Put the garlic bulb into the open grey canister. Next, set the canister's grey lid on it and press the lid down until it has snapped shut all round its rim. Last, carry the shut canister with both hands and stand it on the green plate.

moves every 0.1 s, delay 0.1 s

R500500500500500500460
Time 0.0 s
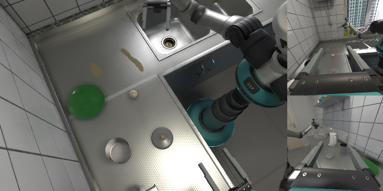C569 R511666378493507400401510508080e568703431 L553670262452507587588501548080e633702234

R498502496501500500460
R494504489502501499460
R488508478503502498468
R482512467505503497500
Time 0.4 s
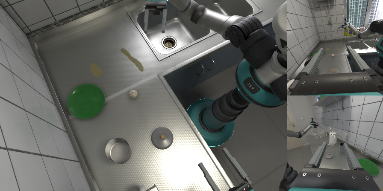C569 R509667374492509401401511509053e568703431 L553670262452507587588501548080e633702234

R478515460507503496500
R477516456507504496500
R476518455507504496500
R476518454507504496500
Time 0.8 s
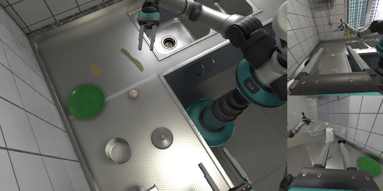C569 R500674357489519403402515514034e563699432 L553670262452507587588501548080e633702234

R476518455507505497500
R477519457507506497500
R478521458507506498500
R477522457507507498500e475502477
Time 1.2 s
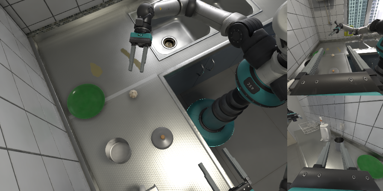C569 R491682338484531406404518523034e554689430 L553670262452507587588501548080e633702234

R477523456506508499500
R478524456506508499500
R479526457507508500500
R479527457507509501500
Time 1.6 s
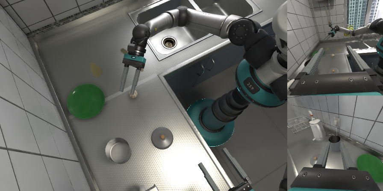C569 R482693320475540412407517534034e544691418 L553670262452507587588501548080e633702234

R480528457506510501500
R480529458506510501500
R481530459506510502500
R481530460506511503500
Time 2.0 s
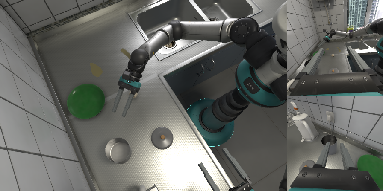C569 R474705302463548420412511547034e536696402 L553670262452507587588501548080e633702234

R482530461506511503500
R483529462506510503500
R486524468505508502500
R491518478504506501500
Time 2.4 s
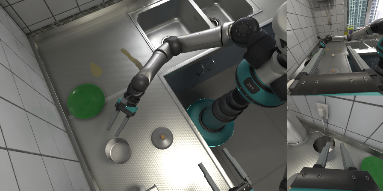C569 R467717285451552430419503559034e533700383 L553670262452507587588501548080e633702234

R494511487503504501500
hold
R500501499500501500500
hold
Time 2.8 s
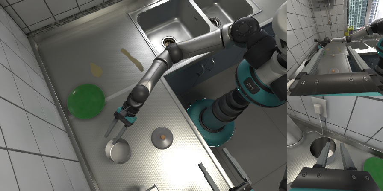C569 R464721281447554434422500563034e533701375 L553670262452507587588501548080e633702234

R500500500
R498503499
R496509498
R494516496
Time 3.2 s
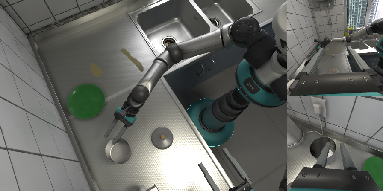C569 R464722280447554435422500563034e534701374 L553670262452507587588501548080e633702234

R492521494
R492521492
R492517492
R493513492
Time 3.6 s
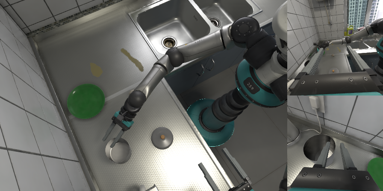C569 R461730278447554435422500563034e534702370 L553670262452507587588501548080e633702234

R493511493
R495507494
R498503497
hold
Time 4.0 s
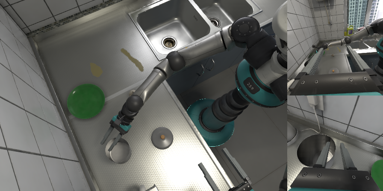C569 R458734275447554434422500563034e535702365 L553670262452507587588501548080e633702234

hold
R500500500500500500466
hold
hold
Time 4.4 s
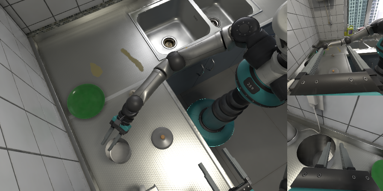C569 R458734275447554435422500563025e535702365 L553670262452507587588501548080e633702234

hold
hold
hold
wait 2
R504500507
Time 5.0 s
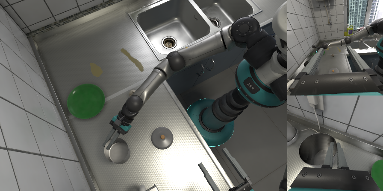C569 R458734275447554435422500563010e535702365 L553670262452507587588501548080e633702234

R509500516
R515500525
R519500529
R520500532
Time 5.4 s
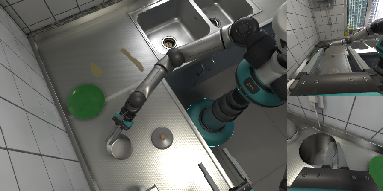C569 R462734281447554435422500563010e536705373 L553670262452507587588501548080e633702234

R520500533
R520500533500499500500
R520500531
R517499526
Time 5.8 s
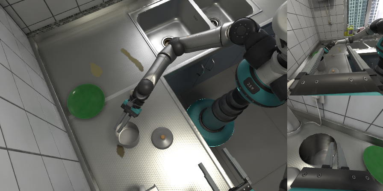C569 R471734295447554434422500563010e540708390 L553670262452507588588501548080e633702234

R512499519
R506499510
hold
hold
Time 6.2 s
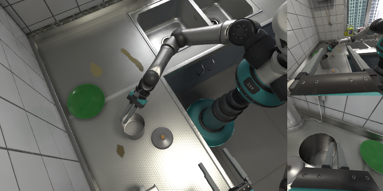C569 R476734303448554434422500562010e543708400 L553670262452507587588501548080e633702234

hold
R500500500499500500521
hold
R500500500500500500500
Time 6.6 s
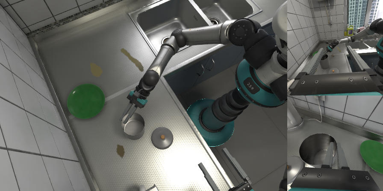C569 R476734303448554434422500562015e543708400 L553670262452507587588501548080e633702234

hold
hold
hold
R502497502
R503491504
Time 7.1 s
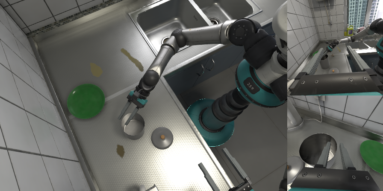C569 R476734303448554434422500562031e543708400 L553670262452507587588501548080e633702234

R506482509
R510472513
R514475523501497501540
R515487534502493502540
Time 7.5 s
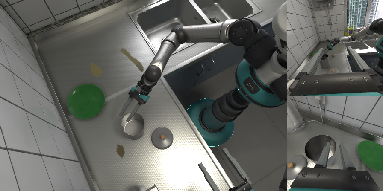C569 R479727307448554434422500562031e543705405 L553670262452507587588501548080e633702234

R515500541503490502540
R515510544504489502534
R513516543504489501500
R512520543504490500500
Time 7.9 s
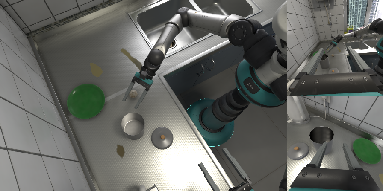C569 R485725324454555430415495552058e548693422 L553670262452507588588501548080e633702234

R509523543503493499500
R507526540501496498500
R504528537500499497500
R501529533500502496500
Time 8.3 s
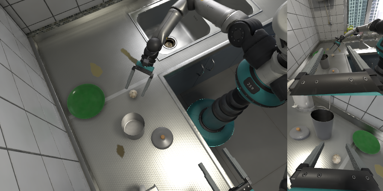C569 R489735342462558428410495543074e555680433 L553670262452507587588501548080e633702234

R500526526499503496500
R500519518499502497500
R500511511
R500505504
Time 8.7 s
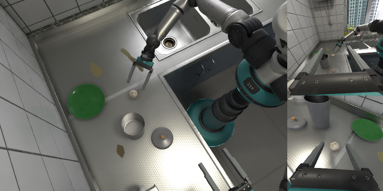C569 R489745354463560429411499546074e557679435 L553670262452507587588501548080e633702234

hold
hold
hold
R499506497
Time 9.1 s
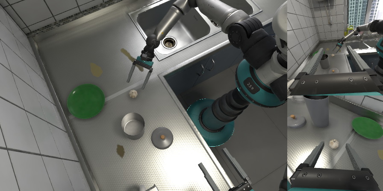C569 R489747355463560429411500546074e557679435 L553670262452507587588501548080e633702234

R497514494500501499500
R495520491
R494523489
R495521488
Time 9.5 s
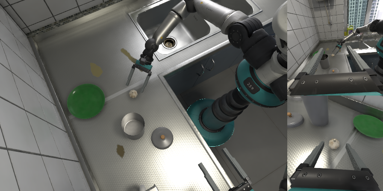C569 R488753352463560429412500547074e557685433 L553670262452507587588501548080e633702234

R495516489
R495512491
R495510492
R497506495
